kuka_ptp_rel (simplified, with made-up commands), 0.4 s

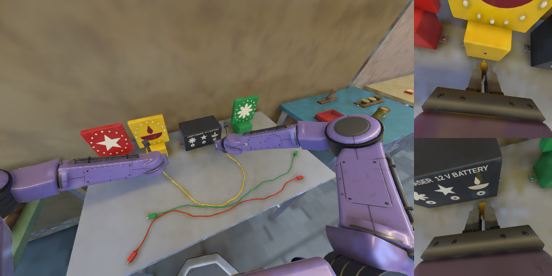R joints 112 35 43 100 33 38 79, 651 -163 853, 71 14 -69, 20 -98 0, 13. L joints 102 38 60 111 23 79 78, 581 157 851, 65 14 -75, 21 -98 0, 13. Torso joints 692. Base. Head -9 44. Camera 131 -13 1411, 71 -12 -70, -16 -99 0

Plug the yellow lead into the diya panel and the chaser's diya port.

R: PTP_REL {A1 -0.94, A2 -2.01, A3 0.23, A4 -3.87, A5 3.26, A6 -2.40, A7 -1.72}
R: GRIP(0.0)
L: PTP_REL {A1 -0.63, A2 0.09, A3 0.80, A4 -2.68, A5 1.66, A6 -2.59, A7 -1.60}
L: GRIP(0.2)
